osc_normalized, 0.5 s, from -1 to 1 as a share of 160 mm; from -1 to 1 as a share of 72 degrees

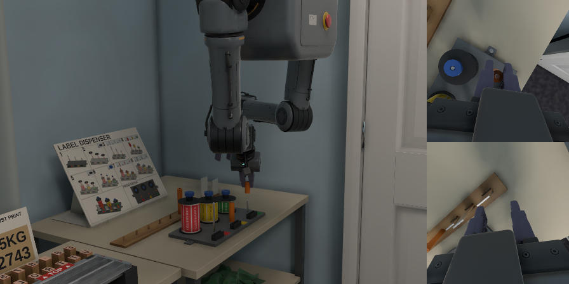R 423 -397 939, 14 0 -99, -49 -87 -7, 40. L 242 -249 896, 17 -46 -87, -94 -34 0, 17. Base. Camera -547 1247 1347, 52 -84 -18, -85 -52 -2

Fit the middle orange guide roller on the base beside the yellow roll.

[0.000, 0.000, 0.000, 0.000, 0.000, 0.000, 0.15, -0.001, 0.003, -0.095, 0.000, 0.000, 0.000, 1.00, 0.000, 0.000, 0.000]
